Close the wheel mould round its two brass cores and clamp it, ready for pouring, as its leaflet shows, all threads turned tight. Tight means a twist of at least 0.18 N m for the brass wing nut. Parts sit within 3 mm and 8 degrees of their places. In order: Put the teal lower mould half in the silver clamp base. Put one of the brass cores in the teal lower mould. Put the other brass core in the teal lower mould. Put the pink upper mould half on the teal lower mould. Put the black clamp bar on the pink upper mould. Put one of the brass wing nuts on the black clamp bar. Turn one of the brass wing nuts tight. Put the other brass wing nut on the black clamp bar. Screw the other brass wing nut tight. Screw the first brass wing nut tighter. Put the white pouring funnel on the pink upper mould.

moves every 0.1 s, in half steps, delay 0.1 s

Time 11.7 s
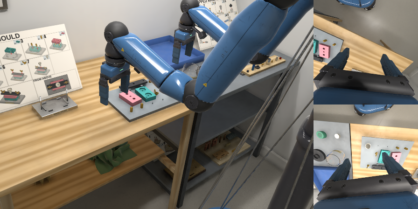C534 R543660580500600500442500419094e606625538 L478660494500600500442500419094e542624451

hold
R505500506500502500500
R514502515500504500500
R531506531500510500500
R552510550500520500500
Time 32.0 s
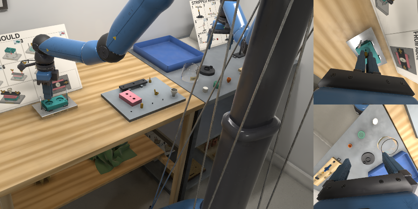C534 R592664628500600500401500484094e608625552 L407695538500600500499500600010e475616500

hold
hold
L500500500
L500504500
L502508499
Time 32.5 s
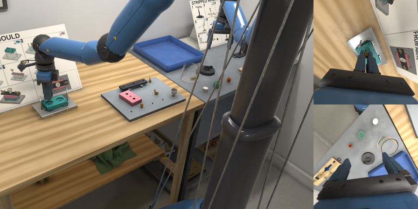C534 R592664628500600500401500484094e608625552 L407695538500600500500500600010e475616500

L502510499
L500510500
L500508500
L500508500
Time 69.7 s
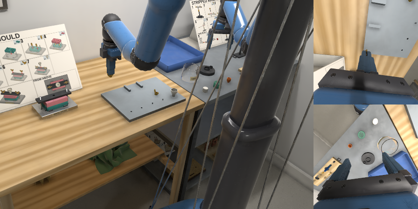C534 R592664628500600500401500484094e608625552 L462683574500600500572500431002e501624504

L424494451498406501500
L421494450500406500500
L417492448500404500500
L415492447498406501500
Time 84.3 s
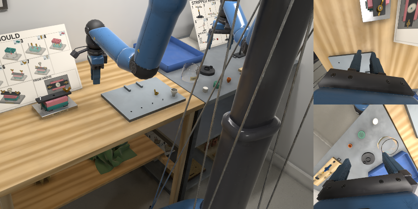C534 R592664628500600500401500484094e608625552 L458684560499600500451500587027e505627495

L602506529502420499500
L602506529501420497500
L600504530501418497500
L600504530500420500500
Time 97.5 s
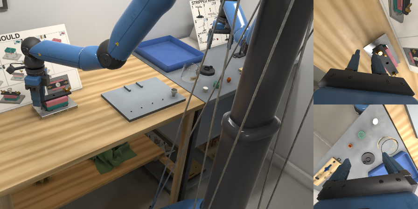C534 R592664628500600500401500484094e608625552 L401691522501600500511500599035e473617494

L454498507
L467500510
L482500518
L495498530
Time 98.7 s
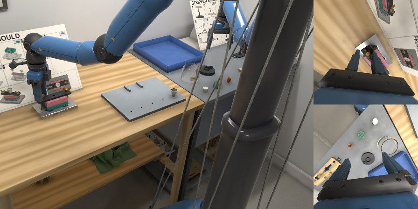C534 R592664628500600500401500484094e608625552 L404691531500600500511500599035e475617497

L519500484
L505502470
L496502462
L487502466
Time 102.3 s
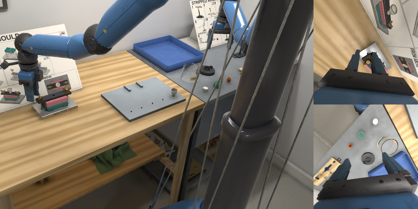C534 R592664628500600500401500484094e608625552 L395692531500600500511500599035e465610500

L538500499
L529500495
hold
hold
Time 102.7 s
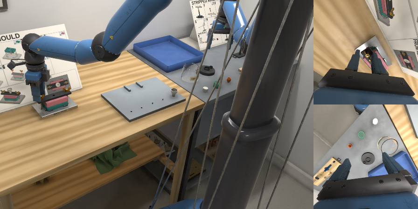C534 R592664628500600500401500484094e608625552 L401692531500600500511500599035e471615498

hold
hold
hold
hold
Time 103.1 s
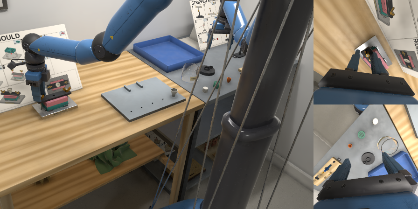C534 R592664628500600500401500484094e608625552 L400692531500600500511500599035e471614498

L500500500
hold
hold
hold
L498492505500500500505
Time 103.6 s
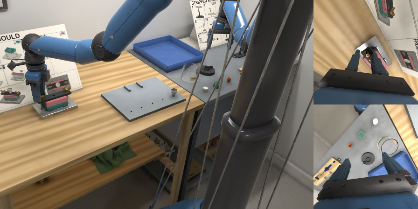C534 R592664628500600500401500484094e608625552 L400692531500600500511500599035e471614498

L500486509500492500500
L502490508500456500500
L502498504500418500500
L500498500500402500500
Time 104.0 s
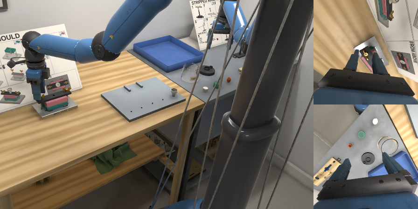C534 R592664628500600500401500484094e608625552 L400690533500600500488500599040e471614499

L499498498500400500500
L499500498500400500500
L500500500500398500500
L500500500500398500500
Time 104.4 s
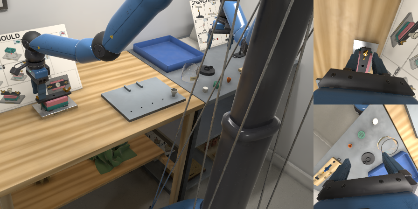C534 R592664628500600500401500484094e608625552 L400690532500600500422500562040e471614499

L500500500500400500500
L502498499500398500500
L502498499500398500500
L500500500500398500500
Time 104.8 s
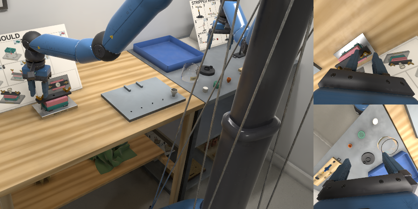C534 R592664628500600500401500484094e608625552 L400690532500600500401500489040e471614499

L500500500500398500500
L500500500500400500500
L500500500500400500500
L500498500500398500500
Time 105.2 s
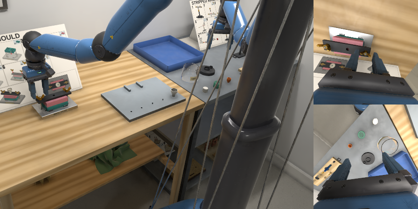C534 R592664628500600500401500484094e608625552 L400690533500600500437500422040e471614499

L500498500500398500500
L500500500500398500500
L500500500500398500500
L502498499500400500500
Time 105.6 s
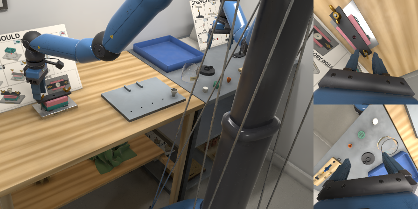C534 R592664628500600500401500484094e608625552 L400690533500600500511500401040e471614499

L502498499500406500500
L500500500500442500500
hold
L499500498500498500500
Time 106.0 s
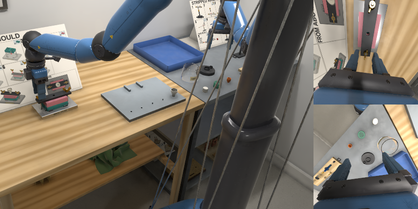C534 R592664628500600500401500484094e608625552 L400690533500600499561499421040e471614499

L499500498500500500460
hold
hold
hold
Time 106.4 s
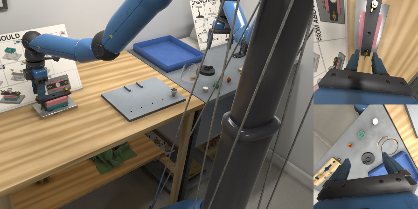C534 R592664628500600500401500484094e608625552 L400690532500600499561500421024e470614499

hold
hold
L500498500500506500500
L500500500500542500500
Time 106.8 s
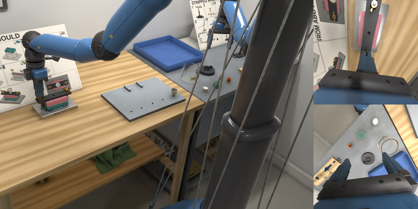C534 R592664628500600500401500484094e608625552 L400690532500600499560499420002e471614499

L500500500500580500500
L500500500500596500500
L500500500500598500500
L502500499500600500500
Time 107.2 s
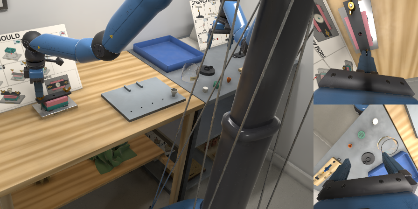C534 R592664628500600500401500484094e608625552 L400690533500600499505499400002e471614499

L502500499500600500500
L502500499500598500500
L502500499500598500500
L501500497500600500500
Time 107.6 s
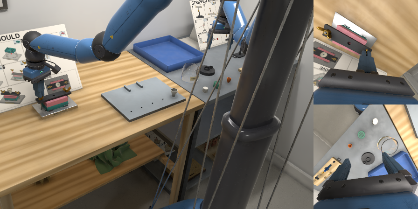C534 R592664628500600500401500484094e608625552 L400690533499600500435499424002e471614499

L499500498500600500500
L499500498500600500500
L499500498500596500500
L499500498500582500500
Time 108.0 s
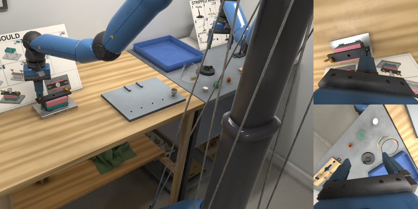C534 R592664628500600500401500484094e608625552 L400690533500600500401500489002e471614499

L499500498498568501500
L499500498498552501500
L499500498500538500500
L498500496500526500500
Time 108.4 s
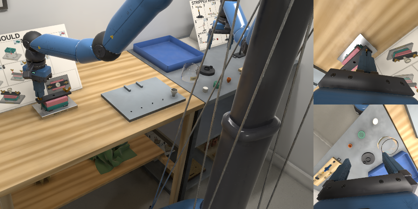C534 R592664628500600500401500484094e608625552 L401690533500600500406500533004e471614499

L498500496500514500500
L499500498498510501500
L499500498498510501500
L499500498500510500500
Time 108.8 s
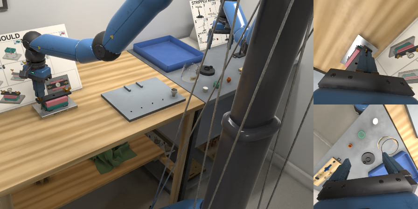C534 R592664628500600500401500484094e608625552 L401690533500600500409500542005e471614499

L499500498500510500500
hold
hold
L499500498500504500518
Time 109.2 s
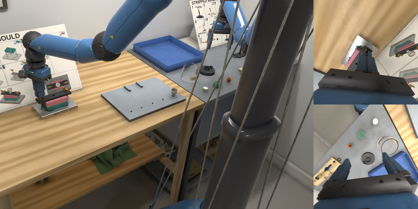C534 R592664628500600500401500484094e608625552 L401690533500600500410500545005e471614499

hold
hold
hold
hold
hold
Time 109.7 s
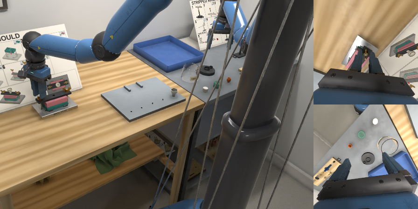C534 R592664628500600500401500484094e608625552 L400691532500600500411500546023e471614499

L500498500
hold
hold
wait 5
L503488501498496501500
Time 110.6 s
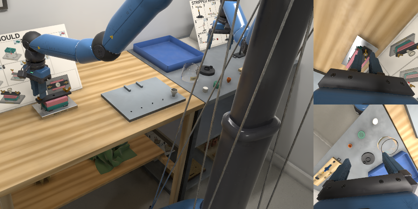C534 R592664628500600500401500484094e608625552 L400690532500600500411500546023e471614499

L503478501498486501500
L510472506500460500500
L518470513500432500500
L526476520500416500500
